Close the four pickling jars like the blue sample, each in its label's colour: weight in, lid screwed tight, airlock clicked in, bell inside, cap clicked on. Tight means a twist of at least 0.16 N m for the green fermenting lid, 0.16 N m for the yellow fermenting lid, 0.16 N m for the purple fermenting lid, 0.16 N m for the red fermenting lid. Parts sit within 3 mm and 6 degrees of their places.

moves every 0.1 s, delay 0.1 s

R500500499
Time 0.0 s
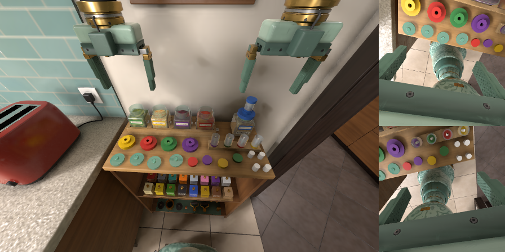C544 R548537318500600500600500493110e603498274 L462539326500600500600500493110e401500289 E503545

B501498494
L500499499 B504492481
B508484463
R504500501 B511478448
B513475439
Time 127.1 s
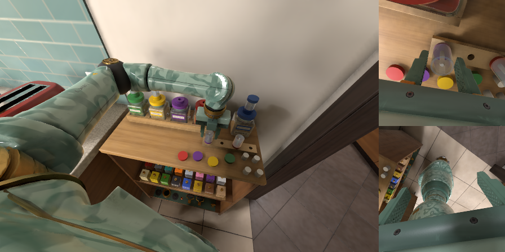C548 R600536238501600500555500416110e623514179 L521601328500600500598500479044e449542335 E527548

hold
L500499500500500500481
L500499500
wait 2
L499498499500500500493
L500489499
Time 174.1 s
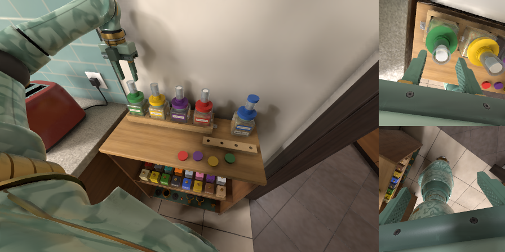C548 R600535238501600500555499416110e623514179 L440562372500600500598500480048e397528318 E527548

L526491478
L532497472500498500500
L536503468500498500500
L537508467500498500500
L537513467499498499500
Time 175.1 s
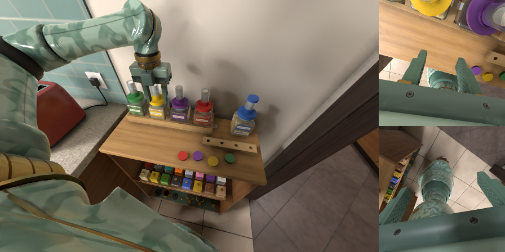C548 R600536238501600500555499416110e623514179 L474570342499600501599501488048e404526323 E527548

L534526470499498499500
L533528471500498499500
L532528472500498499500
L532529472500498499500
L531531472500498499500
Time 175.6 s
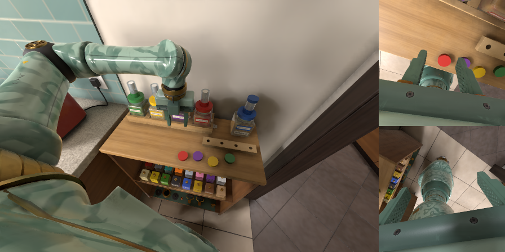C548 R600536239501600500555499416110e623514179 L491585327500600501600500491048e418530330 E527548

L530531473500498499500
L528531475500498499500
L525529478
L520526483500499500500
L514520488500498500500
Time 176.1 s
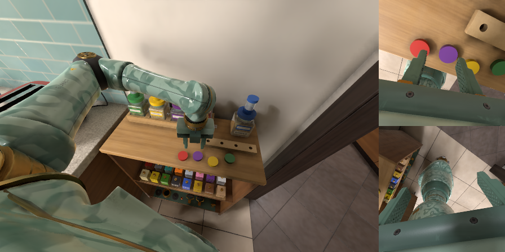C548 R600536239501600500555499416110e623514179 L506601314500600501600500494048e436538335 E527548

L507511494
L502503498
hold
hold
L500509500e499512499
L500518500e499517499
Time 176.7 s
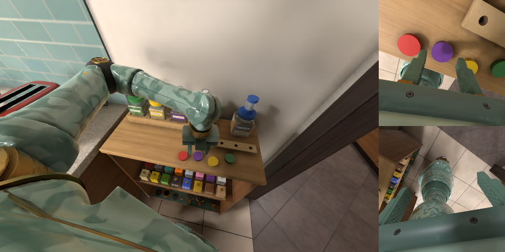C548 R600536239501600500555499416110e623514179 L509605312500600501600500496048e441543335 E527548

L500519500
L500515500
L500508499
hold
L499500500
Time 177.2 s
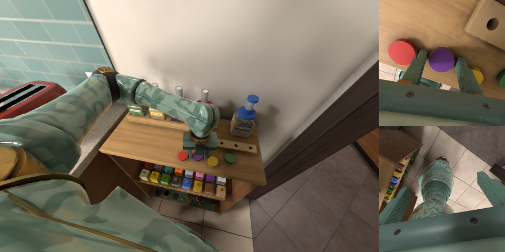C548 R600536238501600500555500416110e623514179 L509613312500600501600500496048e441547334 E527548

L499500500
hold
hold
L500499500500500500480
hold
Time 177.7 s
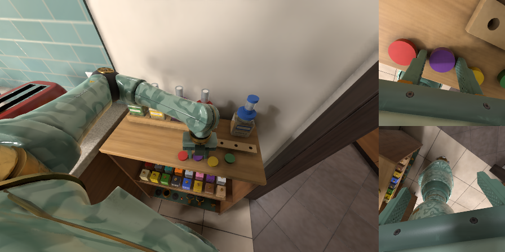C548 R600536238501600500555499416110e623514179 L509613312500600501600500496037e441547334 E527548

hold
hold
L500496499500501500500
L500488499
L499479501500502500500
L497471505500502500500
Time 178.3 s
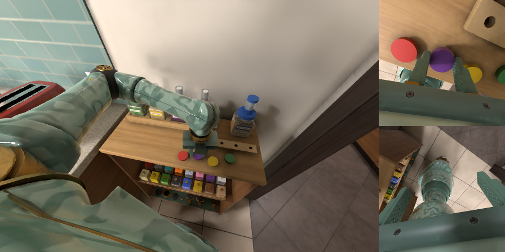C548 R600536238501600500555499416110e623514179 L509608312500600501600500494037e441544335 E527548

L494464509499502500500
L490458515499503500500
L488456521500503500500
L486457525500503500500
L486459527500503501500
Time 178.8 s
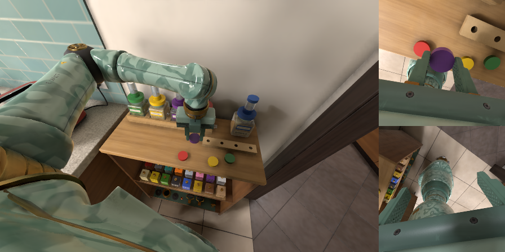C548 R600536238501600500555500416110e623514179 L504587320501600500599499489037e432531334 E527548

L485460530500503501500e483484495
L486463532500503500500
L485465535500503500500
L485468538501503501500
L486473540501503501500
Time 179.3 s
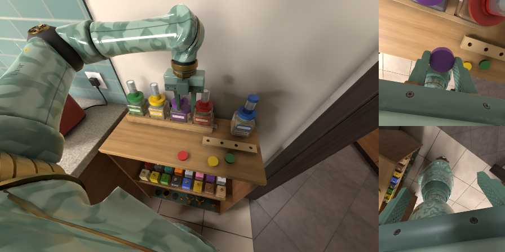C548 R600535238501600500555500416110e623514179 L496567338500600500599500483037e424522331 E527548

L487480542501502500500
L489487543500502500500
L491494539500502500500
L494500531501502500500
L496502520
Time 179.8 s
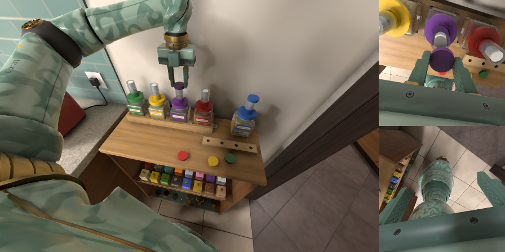C548 R600535238501600500555499416110e623514179 L491561358501600499598499479037e425522331 E527548

L498502509501501501500
hold
hold
hold
L500503499
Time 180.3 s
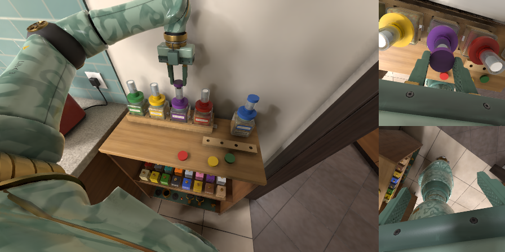C548 R600535238501600500555500416110e623514179 L490561361500600500598500479037e426522331 E527548

L501507499
L500509499
L500510499
L500510500
L500509500
